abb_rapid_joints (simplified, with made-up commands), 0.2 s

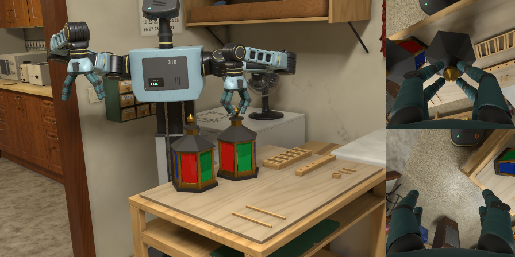R joints 116 39 -98 79 -72 102 130, 524 -218 374, 0 0 -100, 0 100 0, 112, tips 19 -66 131, 19 66 131, -19 66 131, -19 -66 131. L joints 53 84 -38 133 -82 103 167, 339 306 267, 0 0 -100, -48 88 0, 22, tips 19 19 131, 19 -19 131, -19 -18 131, -19 19 131. Torso joints 765. Base. Camera 2026 359 616, -96 -13 -24, -12 99 -6
T_ROB_R: MoveAbsJ [116.3,39.2,-98.1,78.6,-71.7,102.4,129.9], v10, fine, tool0;
T_ROB_R: g_MoveTo 111.7;
T_ROB_R: Set_thumb [18.6,-65.9,131.2];
T_ROB_R: Set_index [18.6,65.7,131.2];
T_ROB_R: Set_middle [-18.6,65.7,131.2];
T_ROB_R: Set_ring [-18.6,-65.7,131.2];
T_ROB_L: MoveAbsJ [52.7,84.2,-37.7,133.3,-82.3,103.5,167.2], v10, fine, tool0;
T_ROB_L: g_MoveTo 21.7;
T_ROB_L: Set_thumb [18.8,18.9,130.9];
T_ROB_L: Set_index [18.6,-19.1,131.2];
T_ROB_L: Set_middle [-18.6,-18.2,131.1];
T_ROB_L: Set_ring [-18.6,18.7,130.9];
Set_torso [764.6];
Set_base [0.0,0.0,0.0];

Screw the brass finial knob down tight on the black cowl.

T_ROB_L: MoveAbsJ [52.7,84.1,-37.7,133.2,-82.4,103.4,166.6], v10, fine, tool0;
T_ROB_L: g_MoveTo 14.9;
T_ROB_L: Set_thumb [18.9,13.9,130.9];
T_ROB_L: Set_index [18.6,-14.1,131.2];
T_ROB_L: Set_middle [-18.6,-13.2,131.1];
T_ROB_L: Set_ring [-18.6,13.7,130.9];
Set_base [0.1,0.0,0.0];
